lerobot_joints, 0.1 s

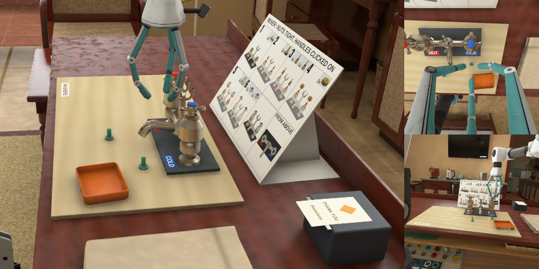R joints 65 56 -64 76 -106 90 -39, 582 -374 188, 1 0 -100, -57 -82 0, 38, tips 0 -23 199, 21 12 200, -26 15 200. Torso joints 436. Base. Camera 297 -1375 626, 31 83 -45, 94 -33 6
{"j1.pos": 64.9, "j2.pos": 55.6, "j3.pos": -63.9, "j4.pos": 75.6, "j5.pos": -105.5, "j6.pos": 90.3, "j7.pos": -38.7, "grip.pos": 22, "thumb_x.pos": 0.0, "thumb_y.pos": -22.7, "thumb_z.pos": 199.4, "index_x.pos": 20.7, "index_y.pos": 12.1, "index_z.pos": 199.7, "middle_x.pos": -25.9, "middle_y.pos": 15.1, "middle_z.pos": 199.8, "t1.pos": 435.8, "forward.pos": 0.0, "left.pos": 0.0, "turn_left.pos": 0.0}

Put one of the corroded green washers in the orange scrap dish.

{"j1.pos": 59.4, "j2.pos": 58.4, "j3.pos": -64.7, "j4.pos": 80.4, "j5.pos": -105.5, "j6.pos": 85.6, "j7.pos": -36.3, "grip.pos": 13, "thumb_x.pos": 0.0, "thumb_y.pos": -17.7, "thumb_z.pos": 199.3, "index_x.pos": 15.7, "index_y.pos": 9.1, "index_z.pos": 199.7, "middle_x.pos": -14.9, "middle_y.pos": 9.1, "middle_z.pos": 199.8, "t1.pos": 435.7, "forward.pos": -0.3, "left.pos": 0.0, "turn_left.pos": 0.0}
